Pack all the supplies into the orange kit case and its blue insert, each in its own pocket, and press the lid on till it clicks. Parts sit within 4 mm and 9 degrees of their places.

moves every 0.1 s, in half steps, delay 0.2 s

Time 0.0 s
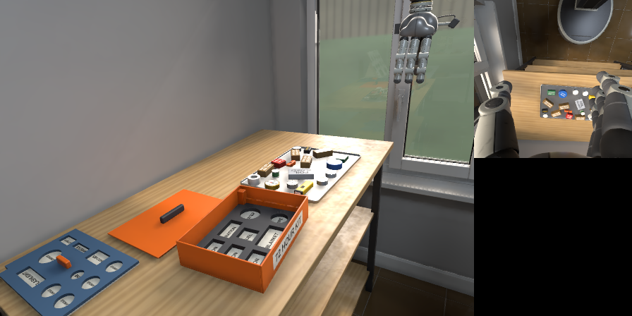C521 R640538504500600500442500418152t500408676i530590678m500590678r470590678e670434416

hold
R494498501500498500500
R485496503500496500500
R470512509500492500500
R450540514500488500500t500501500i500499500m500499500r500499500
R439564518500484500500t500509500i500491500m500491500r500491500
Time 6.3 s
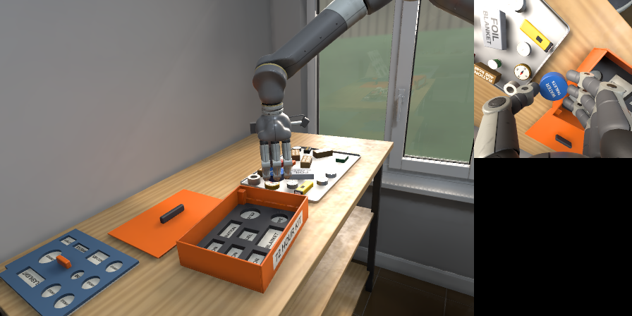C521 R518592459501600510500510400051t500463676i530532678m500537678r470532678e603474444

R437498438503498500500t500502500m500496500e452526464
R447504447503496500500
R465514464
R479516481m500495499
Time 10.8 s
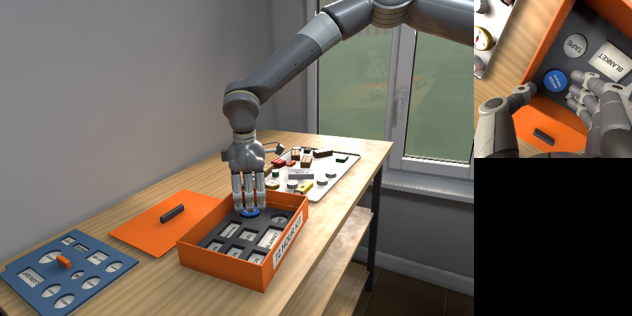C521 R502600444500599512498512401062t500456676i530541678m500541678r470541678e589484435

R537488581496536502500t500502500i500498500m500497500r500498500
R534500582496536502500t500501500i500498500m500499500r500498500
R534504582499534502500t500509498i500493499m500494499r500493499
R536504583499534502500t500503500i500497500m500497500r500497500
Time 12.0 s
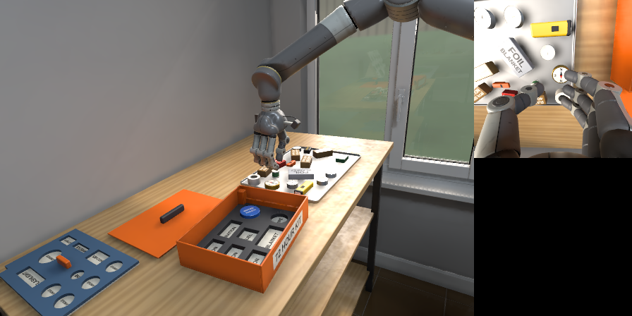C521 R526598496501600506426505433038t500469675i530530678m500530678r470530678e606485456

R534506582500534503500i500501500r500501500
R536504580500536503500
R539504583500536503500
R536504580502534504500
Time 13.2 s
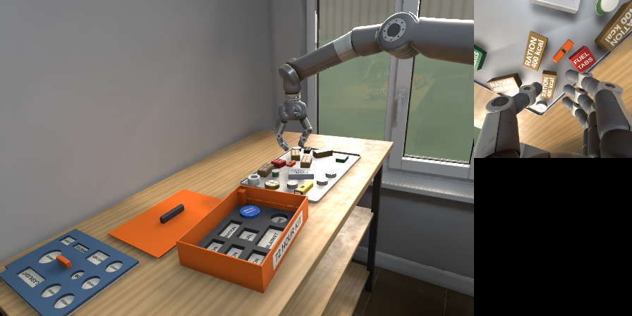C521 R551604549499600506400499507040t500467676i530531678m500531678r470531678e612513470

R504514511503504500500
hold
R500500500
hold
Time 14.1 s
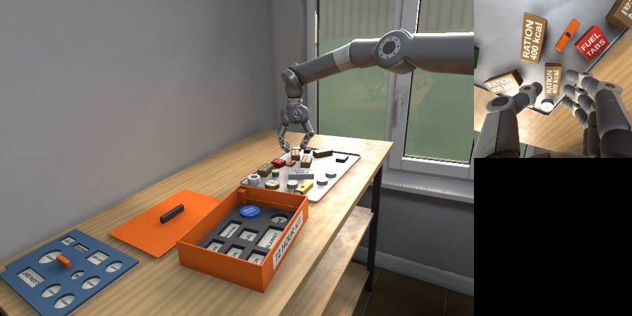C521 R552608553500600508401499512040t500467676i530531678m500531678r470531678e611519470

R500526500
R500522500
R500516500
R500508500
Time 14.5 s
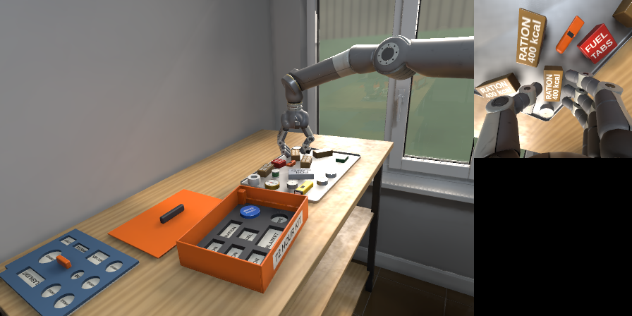C521 R552613552500600507401499512040t500467676i530531678m500531678r470531678e610524470

hold
hold
hold
hold
R500500500t500505500i500495500m500495500r500495500
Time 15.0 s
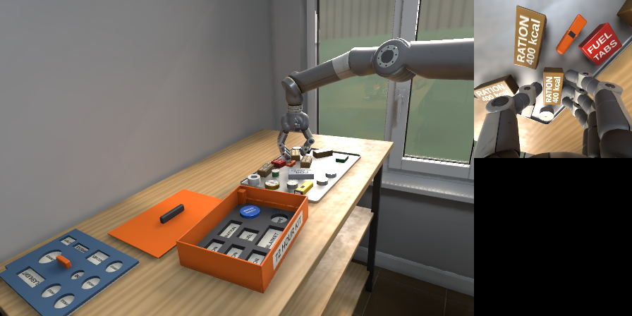C521 R552615553500600508401499512040t500467676i530531678m500531678r470531678e610524470

R500502500
Rt500501500i500499500m500499500r500499500
Rt500505498i500498499m500498499r500498499
Rt500509498i500496499m500496499r500496499
R500498500t500510497i500495499m500495499r500495499
R500484497t500510497i500495499m500495499r500495499
R498468493m500494499r500494499
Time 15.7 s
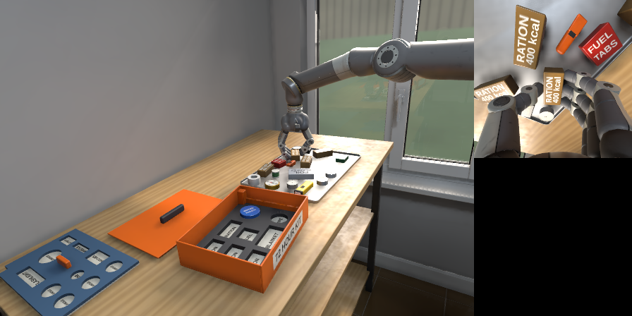C521 R552615553500600508401499512032t500472675i530527678m500527678r470527678e610524470

R490450474t500508498m500495499r500495499
R481442451500504500500e518406497
R473446429500506500500t500507498e513402487
R467460414499506502500i500496499m500496499r500496499e500408474
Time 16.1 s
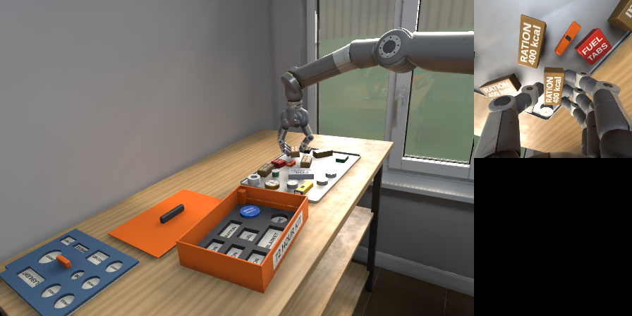C521 R550607549500600508401499513032t500472675i530527678m500527678r470527678e613509470

R463474406497506500500t500507498e494426469
R460482403498506499500t500506498e490442468
R461488405498506499500
R463490403497506500500
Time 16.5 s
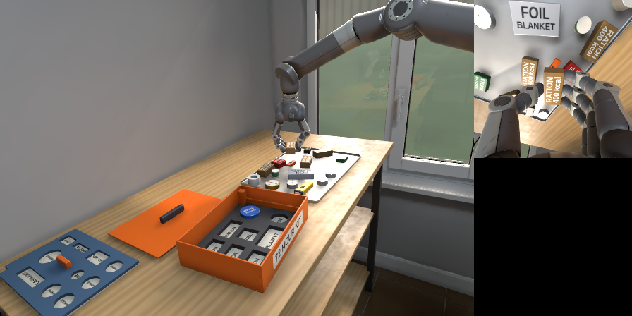C521 R542599529499600508402498518032t500472675i530527678m500527678r470527678e612492464

R463492403497508500500
R460490403500508500500
R461490405500506500500
R463492403498506499500
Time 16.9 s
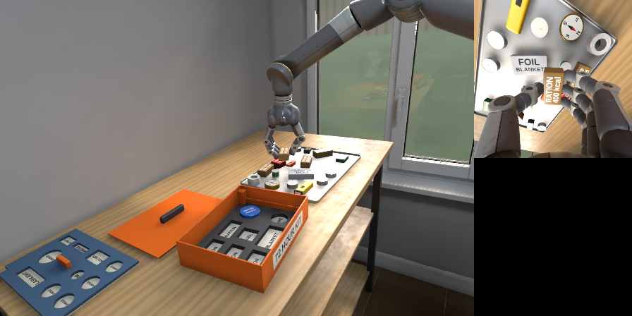C521 R533597508500600507403498523032t500471675i530527678m500527678r470527678e608482455

R461492405498506499500
R460490403497506500500
R461492402497506500500
R461490405498506499500e478488464
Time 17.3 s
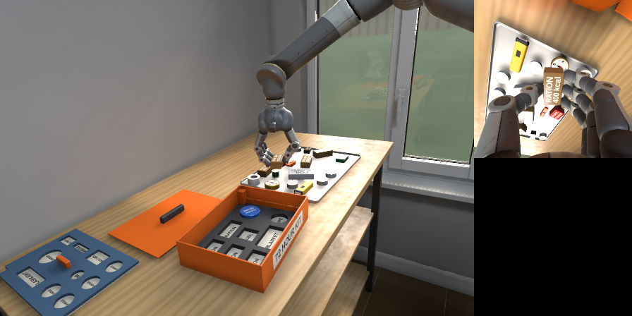C521 R524595487500600507404498528032t500472675i530527678m500527678r470527678e602477446

R461492405498506499500e478492464
R461492405499508502500e476492460
R463492403499508502500e476492457
R463490403500506500500e474496456
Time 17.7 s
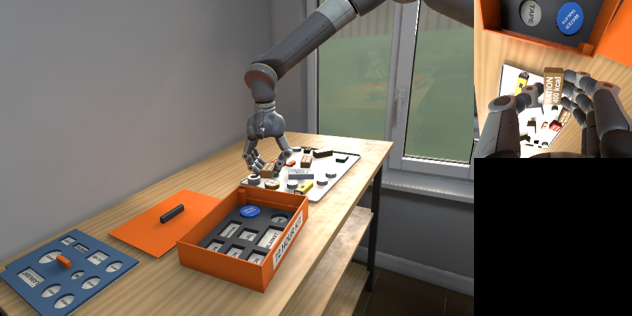C521 R515594465501600506406499533032t500472675i530527678m500527678r470527678e597474437

R461490405500506500500
R461492405500506500500
R461492405500506500500
R461492405499506502500
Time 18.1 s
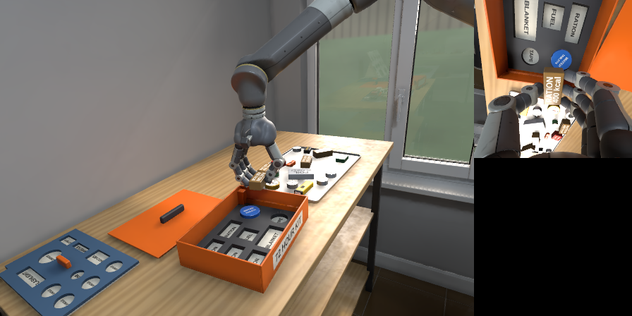C521 R506592443501600506408498538032t500472675i530527678m500527678r470527678e590474427

R461492405499506502500
R463492403498506499500
R461496405500506500500
R462502407499506502500
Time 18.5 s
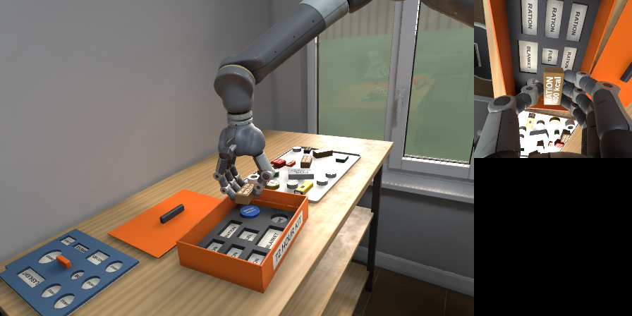C521 R497590422501600506410498543032t500472675i530527678m500527678r470527678e584476416

R467506420499506502500
R475510436499506502500e478524470
R484516456e483522483
R490520477e488518490
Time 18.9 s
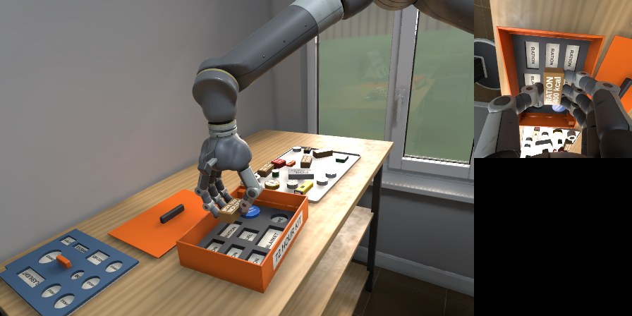C521 R489591403501600506412499547032t500472675i530527678m500527678r470527678e578482406

R496514489e494510495
Re497504500
hold
hold
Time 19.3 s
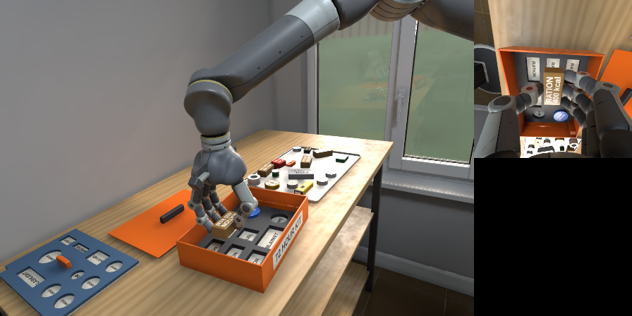C521 R487594398501600505412498548032t500472675i530527678m500527678r470527678e576485405

hold
hold
hold
R502510501502502501500
R502524501
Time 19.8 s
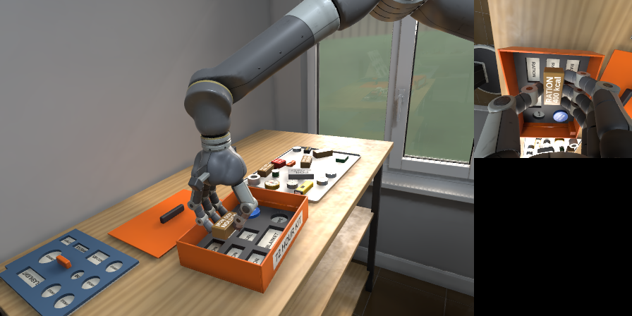C521 R487594398501600505412498548032t500472675i530527678m500527678r470527678e576485405

R500542500502500501500
R499552502
R502554501
R502546501
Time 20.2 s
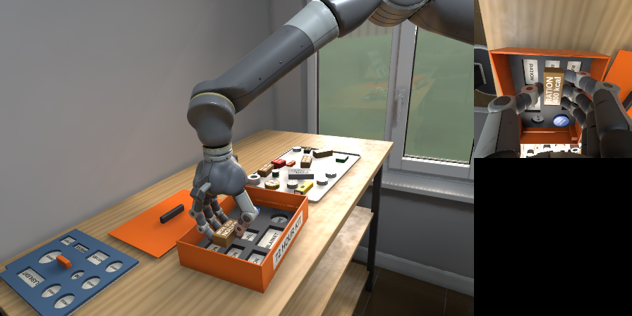C521 R487603398500600506413497548032t500471675i530527678m500527678r470527678e574489405

R502534501
R500520500
R500514500
R500512500
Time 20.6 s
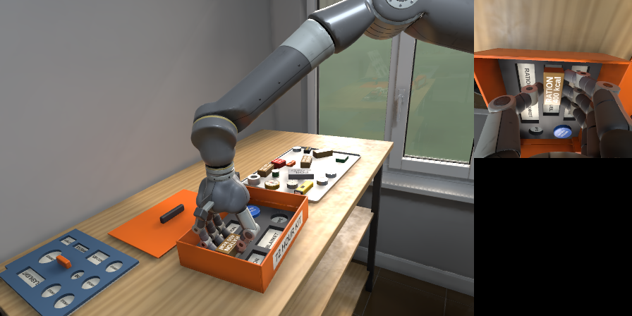C521 R487611398500600506413497548032t500472675i530527678m500527678r470527678e573493405

R500506500
R500502500
hold
hold
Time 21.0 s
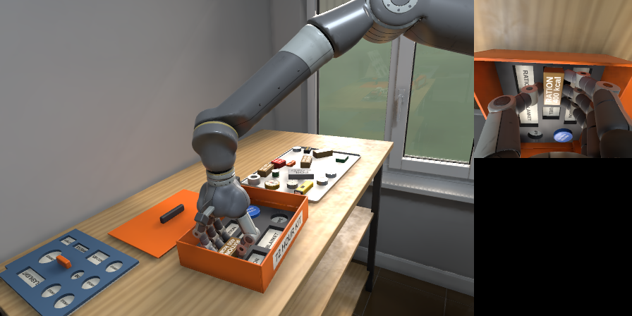C521 R487613398500600506413497548032t500471675i530527678m500527678r470527678e572494405

hold
Rt500503499i500498499m500498499r500498499
Rt500500499i500499500m500499500r500499500
Rt500499500i500502500m500502500r500502500
Rt500498500i500503500m500503500r500503500
Rt500497500i500504500m500504500r500504500
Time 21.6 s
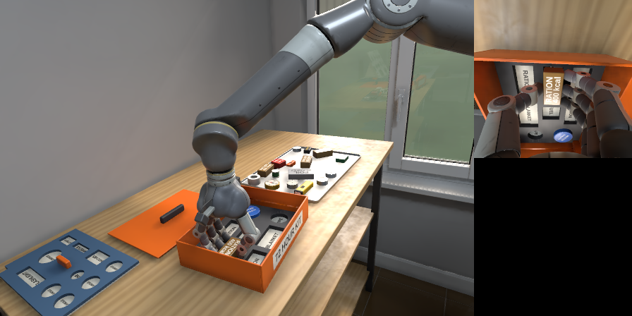C521 R487613398500600506413497548034t500470675i530527678m500527678r470527678e572494405

hold
hold
hold
hold
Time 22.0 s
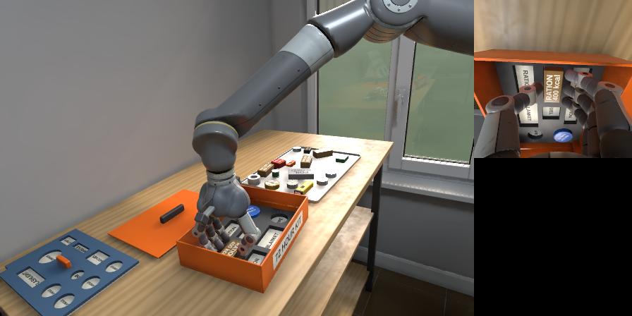C521 R487613398500600506413497548041t500467675i530531678m500531678r470531678e572494405

Rt500499500
R500492500
R502478501500502500500
R508458509500504500500
R516440525500508500500
R528438548500516500500t500491500i500509500m500509500r500509500
